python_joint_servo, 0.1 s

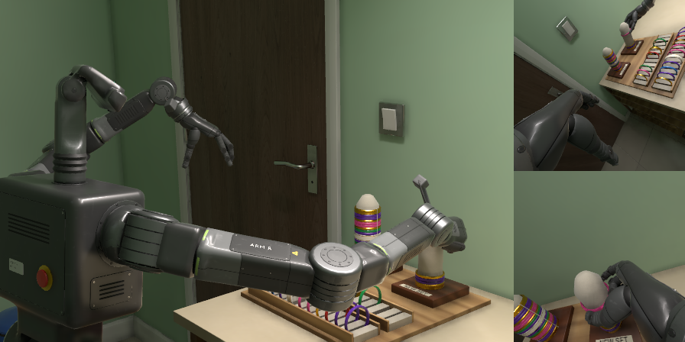R joints 74 55 -56 57 -80 35 -143, 719 -427 158, 46 71 -53, 84 -54 1, 42, tips 15 8 124, 15 85 126, 7 45 63, -10 43 56, -22 42 51. L joints 105 39 -66 84 92 -83 4, 565 154 295, 0 0 -100, -73 68 0, 96, tips 15 12 123, 21 -106 124, 4 -106 125, -13 -107 122, -28 -104 102. Torso joints 216. Base. Camera -743 -1186 691, 73 65 -22, 66 -75 -3
right.servo_j([1.297, 0.961, -0.969, 1.003, -1.404, 0.614, -2.500])
right.gripper.move(0.042)
right.move_thumb(0.015, 0.008, 0.124)
right.move_index(0.015, 0.085, 0.126)
right.move_middle(0.007, 0.045, 0.063)
right.move_ring(-0.010, 0.043, 0.056)
right.move_little(-0.022, 0.042, 0.051)
left.servo_j([1.838, 0.687, -1.148, 1.469, 1.597, -1.445, 0.072])
left.gripper.move(0.096)
left.move_thumb(0.015, 0.012, 0.123)
left.move_index(0.021, -0.106, 0.124)
left.move_middle(0.004, -0.106, 0.125)
left.move_ring(-0.013, -0.107, 0.122)
left.move_little(-0.028, -0.104, 0.102)
torso.move(0.216)
base.move(0.000, 0.000, 0.000)

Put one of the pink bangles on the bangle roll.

right.servo_j([1.210, 0.938, -0.938, 0.974, -1.354, 0.561, -2.589])
right.gripper.move(0.027)
right.move_thumb(0.016, 0.020, 0.124)
right.move_index(0.016, 0.073, 0.125)
right.move_ring(-0.011, 0.043, 0.055)
right.move_little(-0.021, 0.041, 0.051)
